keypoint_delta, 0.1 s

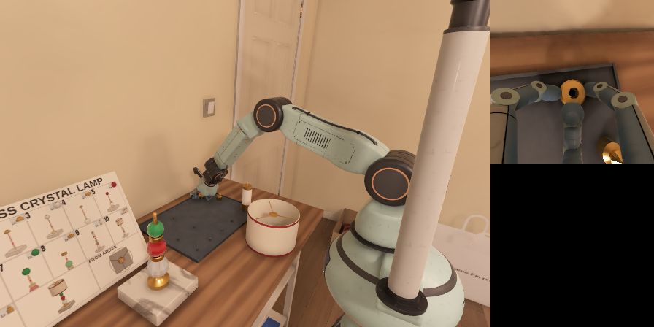R -159 600 1108, -28 80 53, 92 7 39, 30, tips 0 -24 137, 20 14 149, 18 -10 95. Base. Camera 612, 2 35 93, 100 -7 0

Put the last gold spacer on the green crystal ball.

R500487500514501505487499493t500504498i493493497m500500500 B500500500
